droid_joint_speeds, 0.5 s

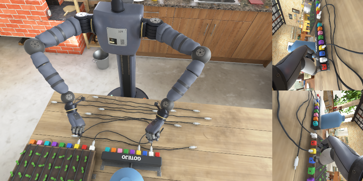R joints 95 31 -135 89 3 -20 63, 651 -151 91, 53 -21 -82, 44 89 6, 10, tips 15 29 124, 15 65 125, 7 43 74, -10 40 66, -21 39 60. L joints 93 54 -130 93 2 -13 50, 626 299 96, 53 26 -81, -52 85 -7, 10, tips 15 -29 124, 15 -65 125, 6 -43 74, -10 -40 66, -21 -39 60. Torso joints 748. Base. Camera 971 241 990, -61 -8 -79, -14 99 1

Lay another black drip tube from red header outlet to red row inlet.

[-0.21, 0.01, 0.34, 0.14, 0.39, -0.84, -0.15, 0.90, 0.000, 0.000, 0.000, 0.000, 0.000, 0.000, 0.000, 0.000, 0.000, 0.000, 0.000, 0.000, 0.000, 0.000, 0.000, -0.16, 0.17, 0.20, 0.08, 0.16, -0.52, 0.03, 0.90, 0.000, 0.000, 0.000, 0.000, 0.000, 0.000, 0.000, 0.000, 0.000, 0.000, 0.000, 0.000, 0.000, 0.000, 0.000, 0.000, 0.000, 0.000, 0.000]
